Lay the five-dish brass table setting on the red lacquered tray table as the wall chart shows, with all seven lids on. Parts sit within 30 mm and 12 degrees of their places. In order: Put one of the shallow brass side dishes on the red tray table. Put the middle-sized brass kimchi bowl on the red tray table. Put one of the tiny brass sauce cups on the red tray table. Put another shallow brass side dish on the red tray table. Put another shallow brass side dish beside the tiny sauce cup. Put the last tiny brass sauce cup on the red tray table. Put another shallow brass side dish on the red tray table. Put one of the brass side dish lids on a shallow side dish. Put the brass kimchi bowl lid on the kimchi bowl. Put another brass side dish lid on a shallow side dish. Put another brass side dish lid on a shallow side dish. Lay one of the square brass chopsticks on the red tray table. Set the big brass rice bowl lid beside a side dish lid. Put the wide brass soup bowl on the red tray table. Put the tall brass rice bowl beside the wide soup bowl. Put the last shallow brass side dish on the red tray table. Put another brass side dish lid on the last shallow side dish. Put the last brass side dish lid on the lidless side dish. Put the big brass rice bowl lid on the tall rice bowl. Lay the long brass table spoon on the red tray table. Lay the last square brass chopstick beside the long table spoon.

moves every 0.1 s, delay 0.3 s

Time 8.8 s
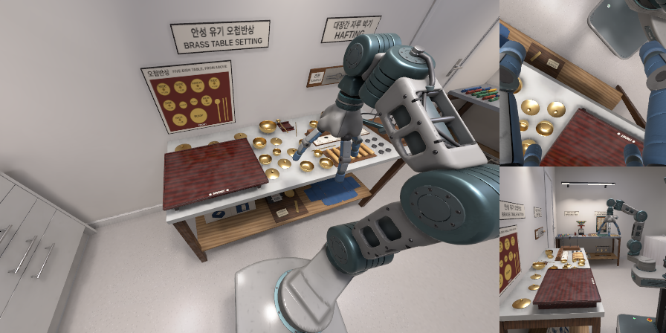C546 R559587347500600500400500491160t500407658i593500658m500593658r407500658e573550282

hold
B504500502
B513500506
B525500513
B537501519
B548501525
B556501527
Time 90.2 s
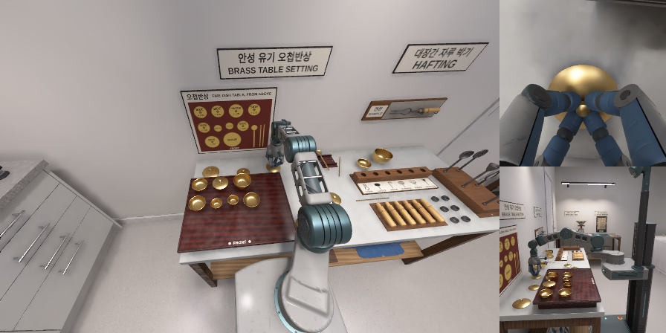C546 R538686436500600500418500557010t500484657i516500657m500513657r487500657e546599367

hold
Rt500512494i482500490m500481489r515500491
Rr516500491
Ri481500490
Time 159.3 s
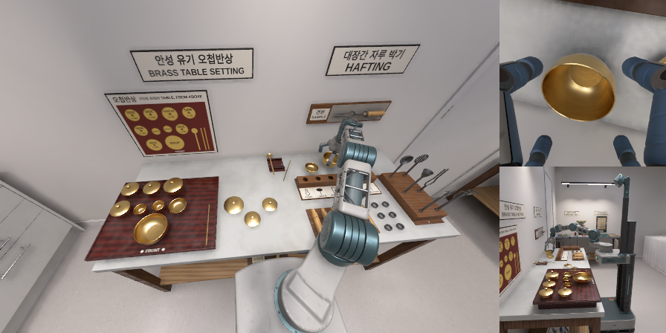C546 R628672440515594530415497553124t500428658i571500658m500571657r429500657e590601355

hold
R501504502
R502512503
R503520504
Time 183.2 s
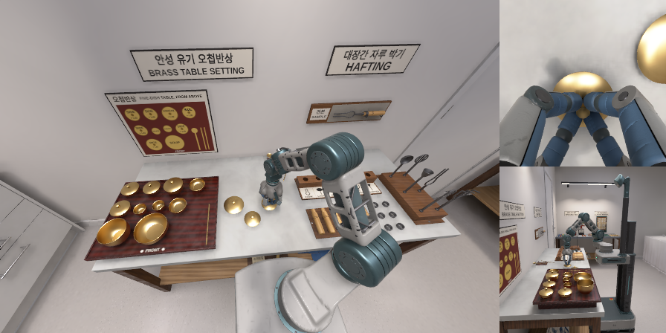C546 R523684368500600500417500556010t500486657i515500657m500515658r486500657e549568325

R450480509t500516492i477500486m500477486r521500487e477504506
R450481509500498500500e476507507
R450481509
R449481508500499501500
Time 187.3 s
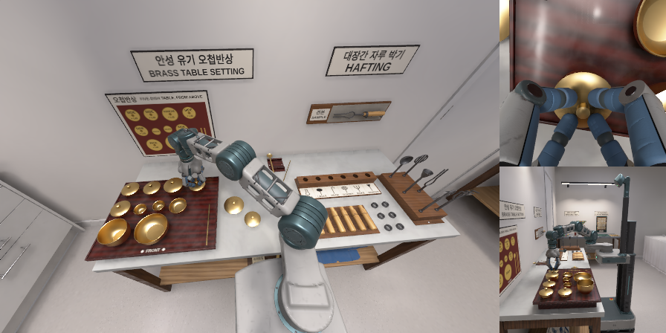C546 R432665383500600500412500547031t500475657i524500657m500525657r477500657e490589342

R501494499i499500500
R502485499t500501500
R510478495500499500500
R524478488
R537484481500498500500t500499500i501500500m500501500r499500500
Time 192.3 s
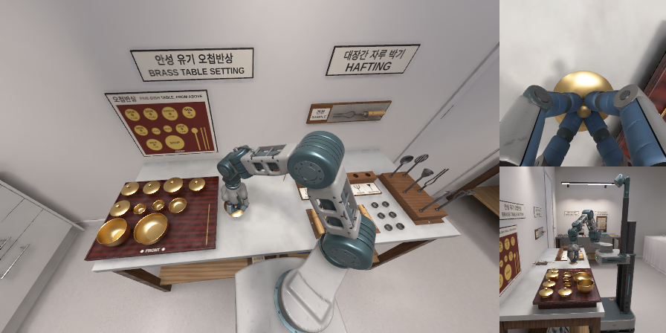C546 R479664349500600500406500535010t500486657i516500657m500515657r487500657e531563316

R448492504500498501500
R448493504500498500500
R447496504500498500500
R446498504
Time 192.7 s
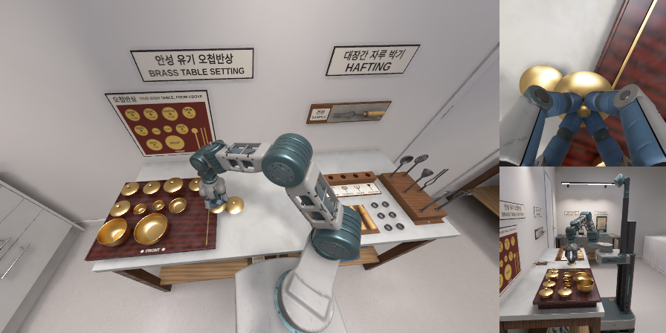C546 R458659350500600500405500532010t500486657i516500657m500515657r487500657e516569321

R447499504501498501500
R448500504e457523506
R454502504501498501500
R464505503
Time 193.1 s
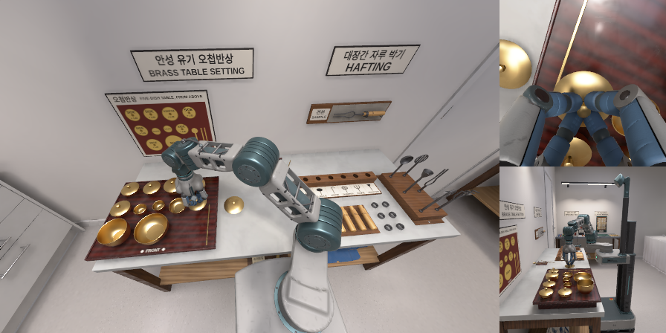C546 R435657352501600499405501530010t500486657i516500657m500515657r487500657e497576326

R477505502500499500500
R490503501
R498500500
R501499500501500501500
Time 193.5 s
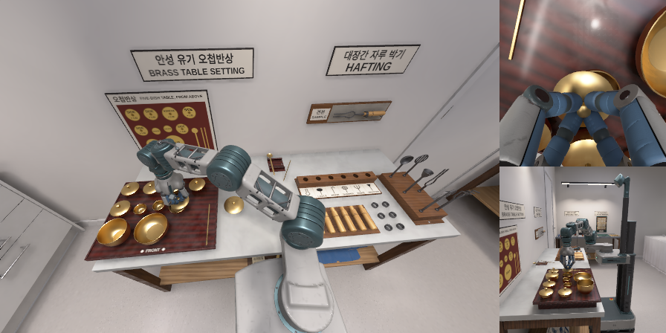C546 R418658353500600500404500528010t500486657i516500657m500515657r487500657e483584328

hold
hold
R499504498
R498509497t500513493m501479488r521500488
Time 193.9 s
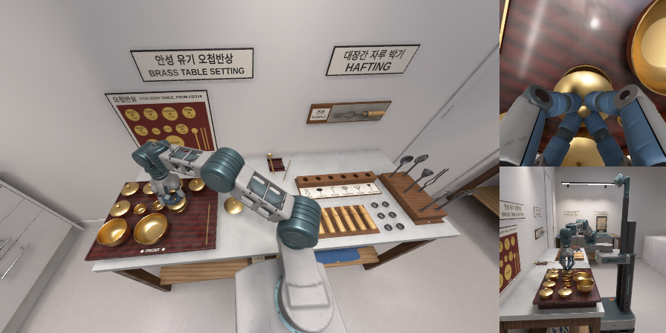C546 R416659354500600500404500528010t500486657i516500657m500515657r487500657e483584327

R498511497m501479487
R500509499m501479487
R501508500i477500486m501479487
R500508500m501479487
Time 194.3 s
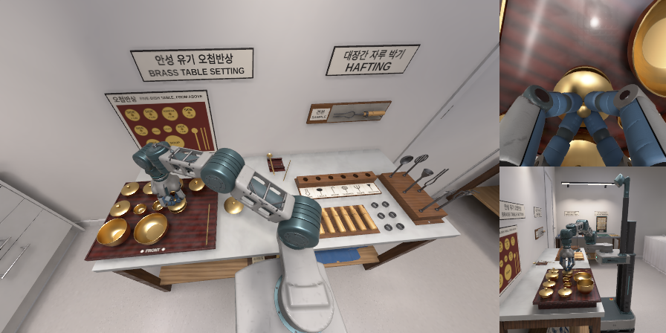C546 R416661353500600500404500528010t500486657i516500657m500515657r487500657e482585327

Rm501479487
R500501500m502479487
Ri477500487m502479488
Rm502479488
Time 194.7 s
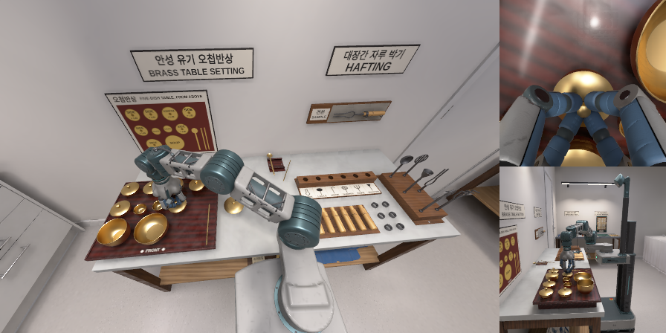C546 R416665353500600500404500528010t500486657i516500657m500514657r487500657e482586327

Rm502479487
Rt500507497i488500494m501489494r511500494
Rt500499500i500500499m500500499r500500499
Rt500498500i502500500m500502500r498500500
Rt500496500i504500500m500504500r496500500
Rt500493500i507500500m500507500r491500500
Rt500493500i508500500m500507500r490500500
Ri508500500m500505500r493500500
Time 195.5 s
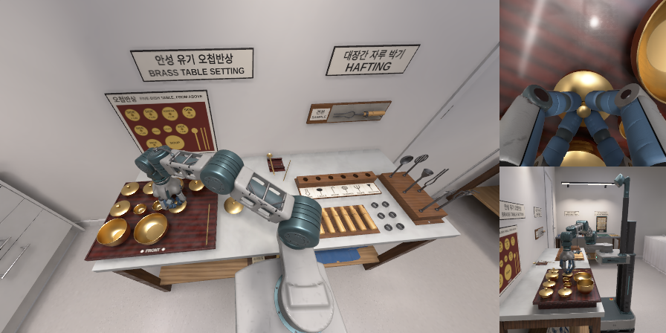C546 R416665353500600500404500528014t500484657i518500657m500517657r485500657e482586327

Rr497500500
Ri501500500
R500499500i498500500
R501494500i497500500
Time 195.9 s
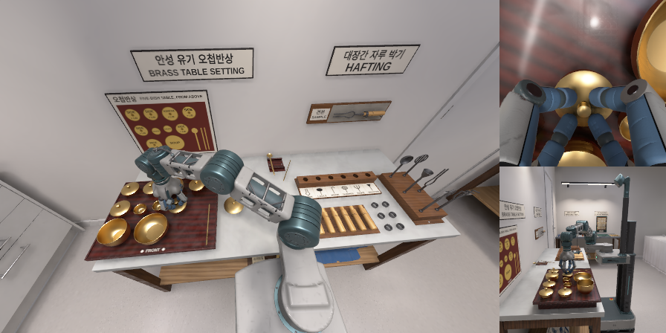C546 R416665353500600500404500528028t500477657i526500657m500523657r476500657e482586327

R501485500
R509479502500499501500
R523477505501498503500
R539483508501497504500t500499500m500501500
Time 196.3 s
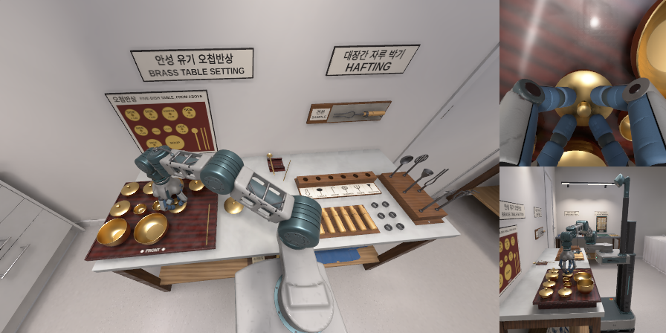C546 R416663353500600500404500528029t500476657i525500657m500524657r476500657e483585327

R548493509502496504500e549481497
R550504510502496504500e551486496
R551510510502496505500i501500500
R551513510502495505500
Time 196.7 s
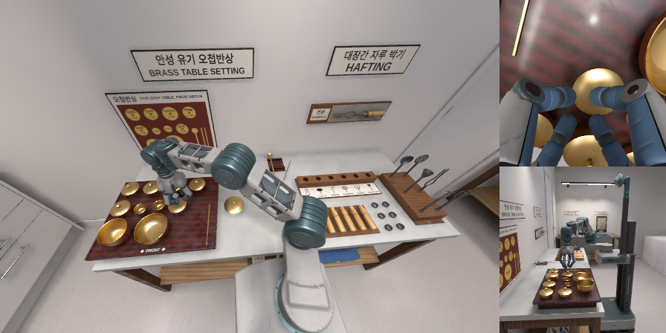C546 R427656355496600502403495524029t500476657i524500657m500524657r476500657e498576326

R551516510502495504500
R549517510502496504500
R549518510502496505500
R548520509502496505500
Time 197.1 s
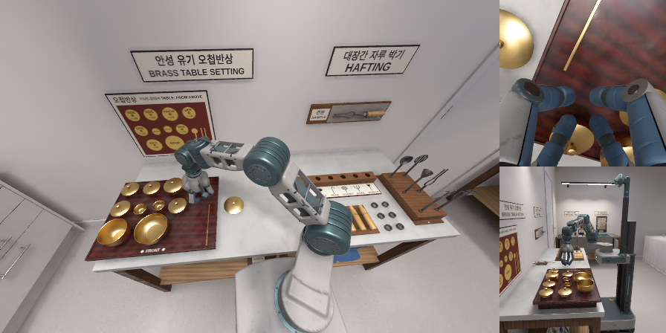C546 R448660360488599505402488517030t500475657i525500657m500525657r476500657e517571324

R547522509501496504500
R541521508501497503500
R532519507501497503500e520505499
R519514504e512506499
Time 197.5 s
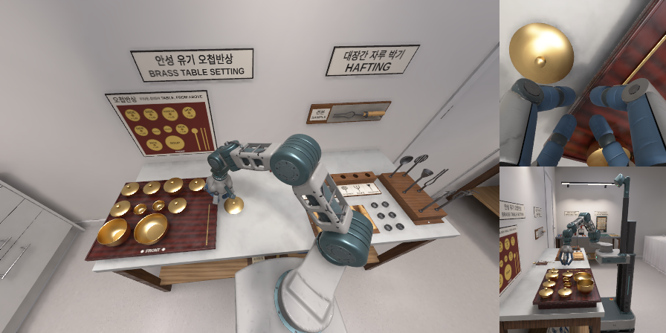C546 R468669364481598507403481511030t500475657i525500657m500525657r476500657e532569322

R508506501e504501501
R501502500e500498501
hold
hold
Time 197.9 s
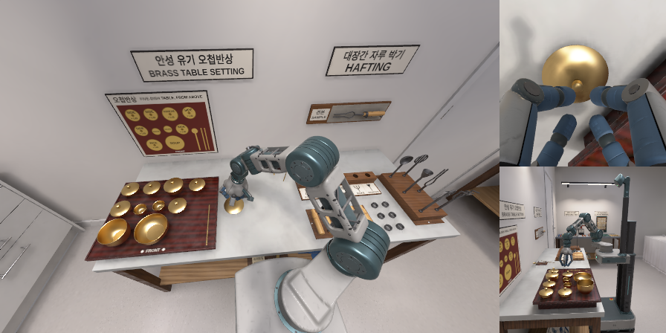C546 R479675366478597508403477507030t500475657i525500657m500525657r476500657e537570322

R500507500
R500516500
R501520500
R501518500t500504500i496500500m500496500r504500500
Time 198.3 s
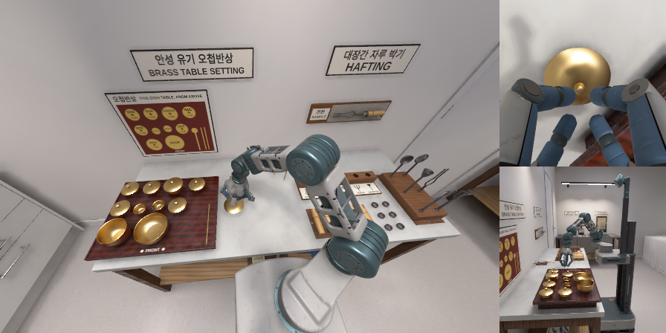C546 R480675366478597508403477508030t500475657i525500657m500525657r476500657e537569323

R500514500
R500511500t500504500i496500500r504500500
Rt500504500i496500500m500496500r504500500
R500502500t500504500i496500500m500496500r504500500
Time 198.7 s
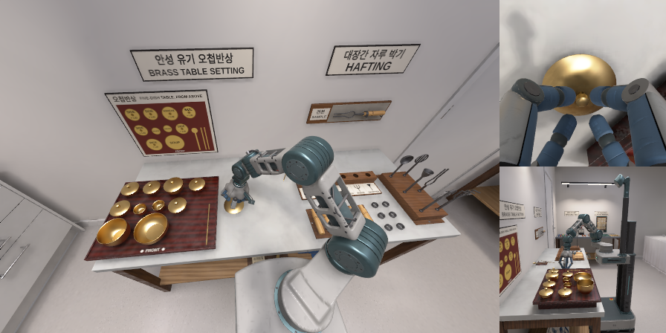C546 R480683366478597508403478508027t500477657i523500657m500523657r477500657e535573325

Rt500504500i496500500m500496500r504500500
Rt500504500i496500500m500496500r505500500
Rt500504500i496500500m500501500r505500500
Rt500499500i501500500r505500500
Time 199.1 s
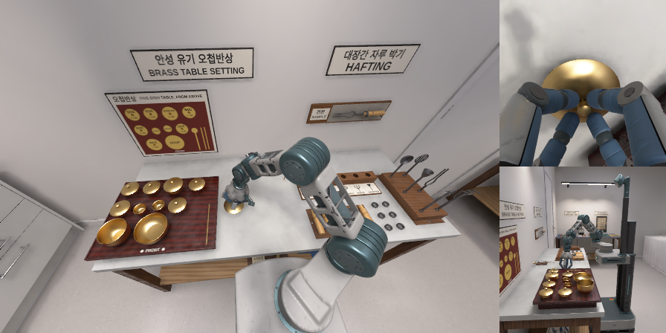C546 R480685366478597508403477508018t500482657i519500657m500519657r482500657e534573325

Rt500502498i495500497m500494497r505500497
Rt500508495i486500492m500485493r513500492
Rt500510495i483500492m500483492r515500491
Ri484500492
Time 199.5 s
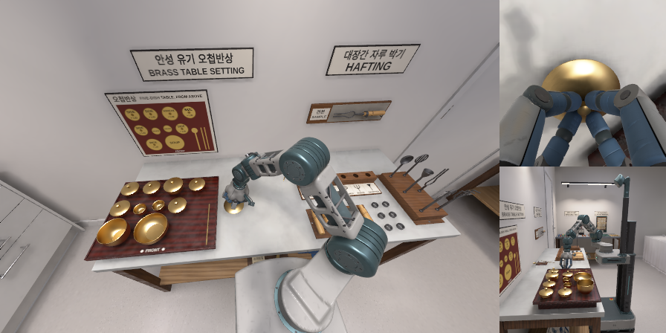C546 R480685366478597508403477508016t500484657i518500658m500519657r485500658e534573325

R500499500r514500492
Ri484500491m500484492r515500491
R500499500t500509496
Ri483500491
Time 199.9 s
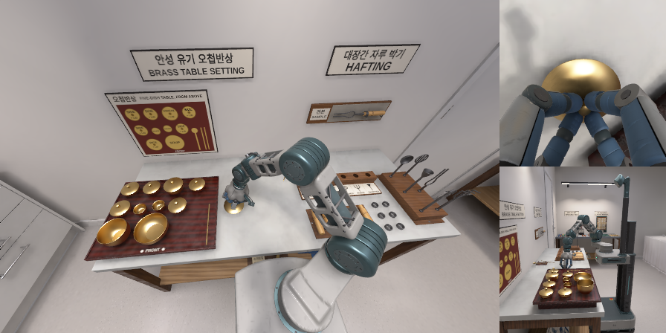C546 R480685366478597508403477508011t500486656i516500657m500516656r487500657e534573325

Rt500509495m500483491r516500491
Rt500510495i482500490
Rm500482490r516500490
Ri481500490r517500490
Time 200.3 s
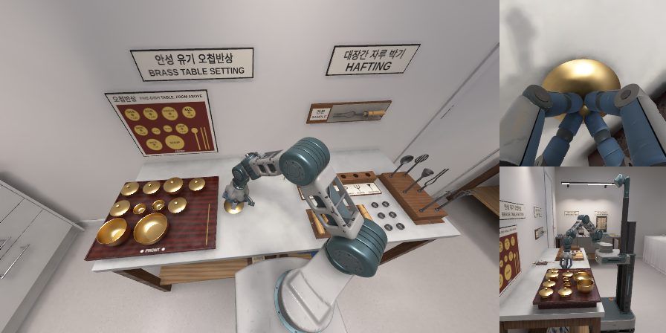C546 R480685366478597508403477508011t500486656i516500657m500516657r487500657e534573325

R500498500i481500489m500481489
R500489500t500511494
R500477500i480500488r518500489
R499462500i479500488m500480489
R497451499t500512493m500479488r519500488e514481485
R490447496e511483484
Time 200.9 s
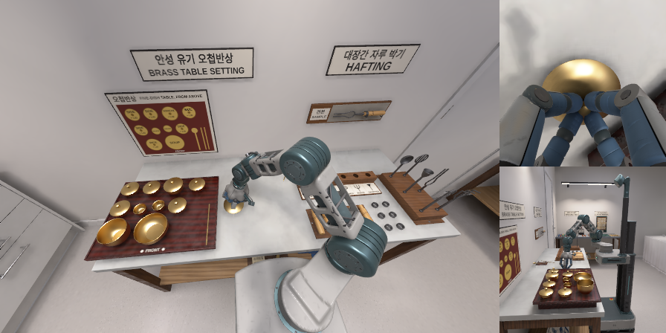C546 R480682366478597508403477508010t500486656i516500657m500516656r487500656e536571324

R481449492
R469456488
R461464485500499500500
R455471482
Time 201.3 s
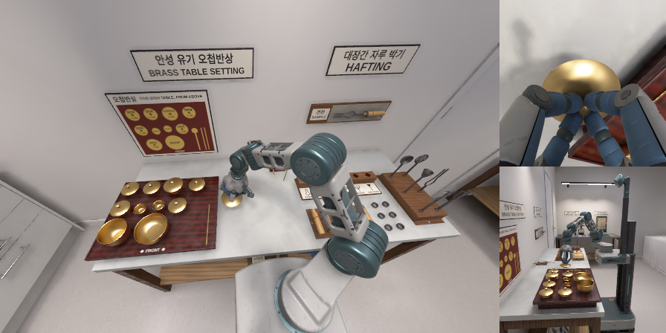C546 R477662365478597508403477508010t500486656i516500657m500516656r487500656e539564318

R452477481
R450483480
R450487480500499500500
R449490480e466511501
